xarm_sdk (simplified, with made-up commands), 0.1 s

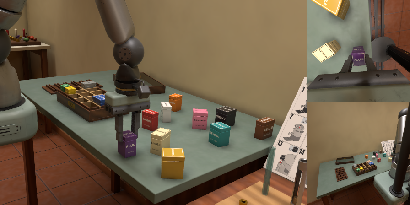R 316 -255 60, 0 0 -100, -100 2 0, 35. Base. Camera -101 -936 411, 56 77 -31, 81 -58 4
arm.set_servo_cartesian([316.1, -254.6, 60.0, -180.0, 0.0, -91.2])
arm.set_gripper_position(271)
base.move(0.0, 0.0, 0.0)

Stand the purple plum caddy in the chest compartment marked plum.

arm.set_servo_cartesian([316.1, -254.6, 89.0, -179.9, -0.1, -91.2])
arm.set_gripper_position(2)
base.move(0.0, -0.1, 0.0)
